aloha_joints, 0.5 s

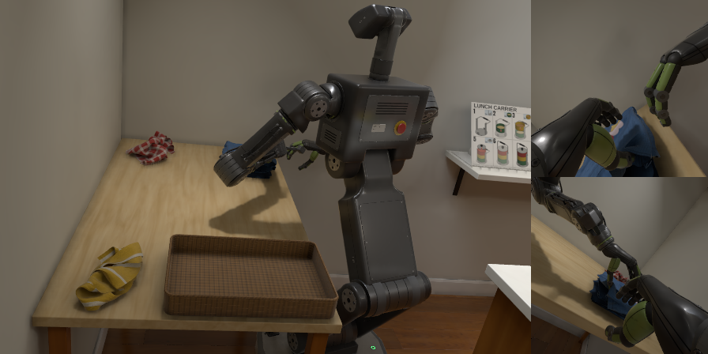R joints 47 45 -87 107 -165 -2 -144, 401 10 73, 23 57 -79, 30 73 61, 52, tips 15 13 124, 21 80 126, 4 80 125, -13 81 122, -27 83 109. L joints 12 42 -51 122 -28 -45 68, 461 109 94, 58 -17 -79, -76 23 -61, 60, tips 15 -9 125, 21 -84 125, 4 -84 125, -13 -85 122, -28 -87 109. Torso joints 443. Base. Camera -1130 977 722, 81 -45 -38, -43 -89 13
[0.212, 0.739, -0.887, 2.130, -0.494, -0.788, 1.184, 0.62, 0.015, -0.009, 0.125, 0.021, -0.084, 0.125, 0.004, -0.084, 0.125, -0.013, -0.085, 0.122, -0.028, -0.087, 0.109, 0.817, 0.792, -1.517, 1.873, -2.880, -0.028, -2.505, 0.54, 0.015, 0.013, 0.124, 0.021, 0.080, 0.126, 0.004, 0.080, 0.125, -0.013, 0.081, 0.122, -0.027, 0.083, 0.109, 0.443, 0.000, 0.000, 0.000]

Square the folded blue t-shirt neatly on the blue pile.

[0.188, 0.744, -0.882, 2.131, -0.518, -0.778, 1.198, 0.45, 0.015, -0.015, 0.125, 0.021, -0.074, 0.125, 0.004, -0.074, 0.126, -0.013, -0.075, 0.122, -0.028, -0.078, 0.109, 0.817, 0.792, -1.517, 1.873, -2.880, -0.028, -2.505, 0.54, 0.015, 0.013, 0.124, 0.021, 0.080, 0.126, 0.004, 0.081, 0.125, -0.013, 0.081, 0.122, -0.028, 0.082, 0.109, 0.443, 0.000, 0.000, 0.000]
